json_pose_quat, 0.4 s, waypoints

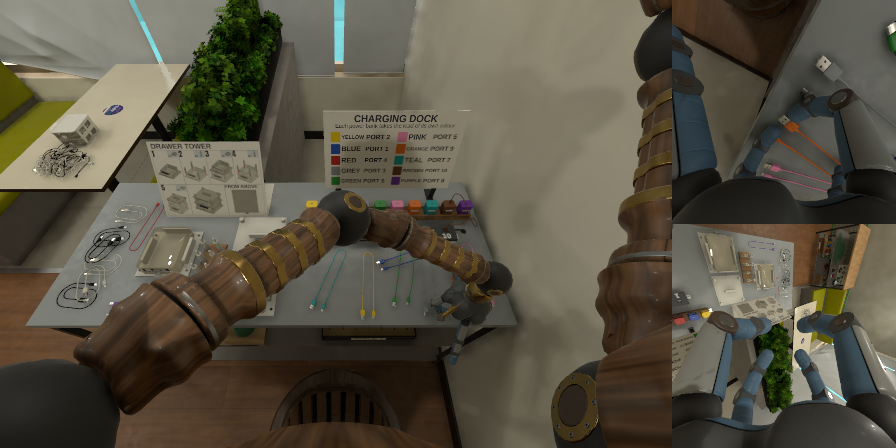R 624 54 810, 0 71 -71, 71 50 50, 56, tips 0 -38 179, 38 0 179, 0 38 179, -38 0 179. L 379 -385 1, 0 -1 -100, 28 96 -1, 23, tips 0 22 163, 144 0 160, 1 -20 161, -146 0 157. Base. Head 0 54. Camera 111 -4 884, 58 0 -81, 0 -100 0
{"right": {"position": [0.624, 0.054, 0.810], "rotation": [0.146, -0.356, -0.853, -0.353], "gripper": 0.056, "thumb": [0.000, -0.038, 0.179], "index": [0.038, 0.000, 0.179], "middle": [0.000, 0.038, 0.179], "ring": [-0.038, 0.000, 0.179]}, "left": {"position": [0.379, -0.385, 0.001], "rotation": [0.001, -0.140, -0.990, 0.003], "gripper": 0.023, "thumb": [0.000, 0.022, 0.163], "index": [0.144, 0.000, 0.160], "middle": [0.001, -0.020, 0.161], "ring": [-0.146, 0.000, 0.157]}, "base": [0.000, 0.000, 0.000], "head": [-0.002, 0.942]}

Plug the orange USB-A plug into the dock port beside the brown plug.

{"left": {"rotation": [0.000, -0.140, -0.990, 0.001], "gripper": 0.014, "thumb": [0.000, 0.017, 0.163], "index": [0.146, 0.000, 0.157], "middle": [0.000, -0.017, 0.163], "ring": [-0.145, 0.000, 0.157]}, "head": [-0.001, 0.943]}
